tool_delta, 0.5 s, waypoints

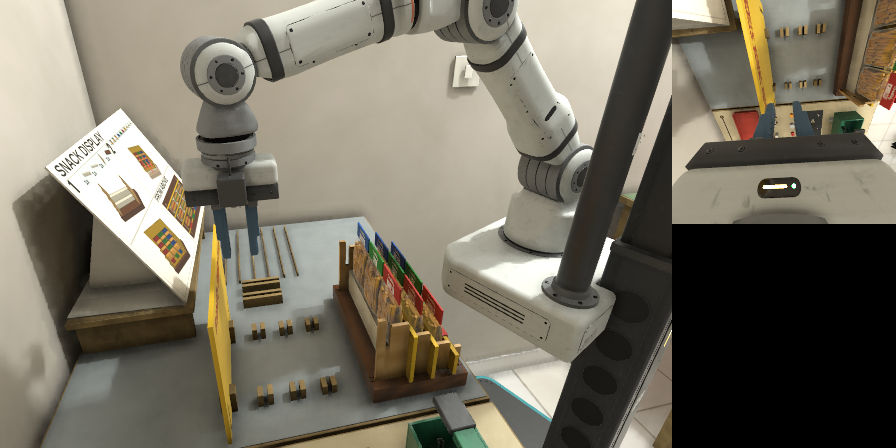R -129 279 487, 1 100 0, 97 -1 23, 25. Base. Camera 537, 0 45 89, 100 0 0

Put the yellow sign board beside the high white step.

R505457503501500500504 B500500500
